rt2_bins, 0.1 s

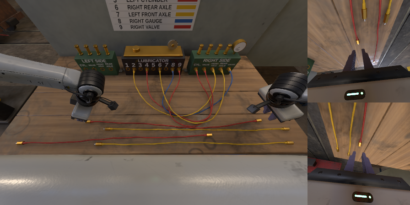R 360 -521 76, 7 -57 -82, 99 12 0, 24. L 353 321 77, 1 57 -82, -100 2 0, 24. Base. Head 0 57. Camera 140 0 520, 54 0 -84, 0 -100 0

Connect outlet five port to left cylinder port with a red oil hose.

0 128 128 126 128 128 128 206 128 128 126 128 128 128 206 128 128 128 128 128
